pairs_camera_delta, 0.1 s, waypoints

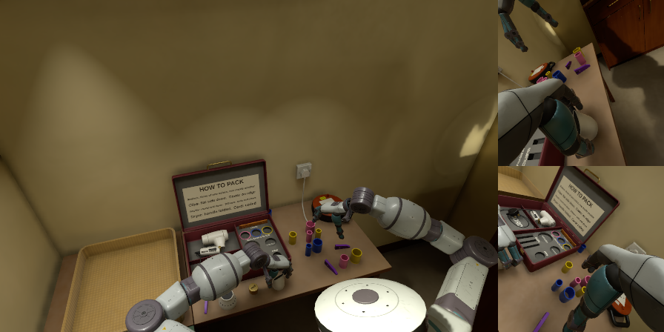R 361 279 1381, 3 82 57, -66 -41 63, 119, tips 22 -14 152, 30 130 154, 6 130 155. L 134 510 1363, 3 82 57, -83 33 -44, 74, tips 22 -10 154, 29 -105 155, 6 -105 155. Base. Camera 1249, -3 -82 -57

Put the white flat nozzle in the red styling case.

R: position x=+0 y=+0 z=+0 rotation rx=+0.3 ry=+0.3 rz=+0.4 thumb thumb_x=+0 thumb_y=+0 thumb_z=+0 index index_x=+0 index_y=+0 index_z=+0 middle middle_x=+0 middle_y=-1 middle_z=-1 | L: position x=+1 y=+10 z=+6 rotation rx=+0.3 ry=-0.4 rz=-0.4 grip=+1 thumb thumb_x=+0 thumb_y=+0 thumb_z=+0 index index_x=+0 index_y=+0 index_z=+0 middle middle_x=+0 middle_y=+0 middle_z=+0 | base forward=+0 left=-1 turn_left=+0.0
